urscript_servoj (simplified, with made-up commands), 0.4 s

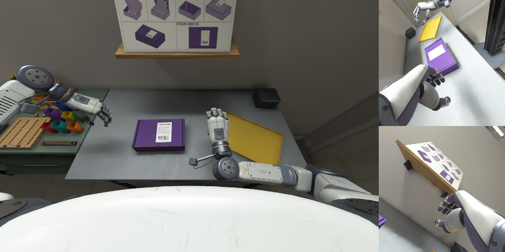R joints 25 41 -80 134 -63 -80 81, 442 -87 990, 85 2 -52, 52 9 85, 20, tips 15 29 125, 21 64 126, 4 64 125, -12 65 121, -27 67 109. L joints 33 74 -30 100 106 -87 -64, 425 391 974, -10 13 -99, -10 98 14, 40, tips 15 -19 125, 21 -74 126, 4 -74 125, -12 -74 121, -28 -77 109. Torso joints 729. Base. Head 0 57. Camera 120 0 1427, 54 0 -84, 0 -100 0
right: servoj([0.4310, 0.7191, -1.3997, 2.3458, -1.1031, -1.4043, 1.4098])
right: rq_move(202)
right: set_thumb([0.015, 0.029, 0.125])
right: set_index([0.021, 0.064, 0.126])
right: set_middle([0.004, 0.064, 0.125])
right: set_ring([-0.012, 0.065, 0.121])
right: set_little([-0.027, 0.067, 0.109])
left: servoj([0.5701, 1.2938, -0.5282, 1.7489, 1.8420, -1.5261, -1.1095])
left: rq_move(147)
left: set_thumb([0.015, -0.019, 0.125])
left: set_index([0.021, -0.074, 0.126])
left: set_middle([0.004, -0.074, 0.125])
left: set_ring([-0.012, -0.074, 0.121])
left: set_little([-0.028, -0.077, 0.109])
set_torso([0.729])
set_base([0.000, 0.000, 0.0000])
set_head([-0.0013, 1.0001])

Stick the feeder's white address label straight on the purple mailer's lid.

right: servoj([0.4300, 0.7238, -1.3978, 2.3483, -1.1031, -1.4040, 1.4111])
right: set_middle([0.004, 0.065, 0.125])
right: set_ring([-0.013, 0.064, 0.121])
right: set_little([-0.028, 0.066, 0.109])
left: servoj([0.5726, 1.2964, -0.5269, 1.7393, 1.8419, -1.5350, -1.1178])
left: rq_move(146)
left: set_middle([0.004, -0.075, 0.125])
